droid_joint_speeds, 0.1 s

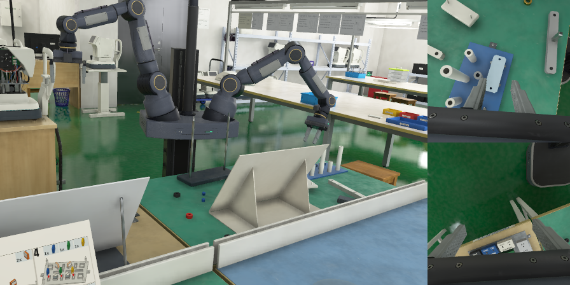R joints 58 -4 -6 92 -9 74 -63, 182 -566 1150, 0 0 -100, 0 100 0, 110. L joints 57 39 -27 83 36 71 23, 247 569 902, 26 -45 -85, -86 -51 0, 40. Torso joints 584. Base. Camera 1974 -493 1389, -92 30 -26, 29 95 7

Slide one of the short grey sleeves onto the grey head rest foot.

[0.00, 0.00, 0.00, 0.00, 0.00, 0.00, 0.00, 0.00, 0.39, 0.25, 0.10, -0.18, 0.48, 0.06, 0.13, 0.63, 0.000, 0.000, 0.000, 0.00]
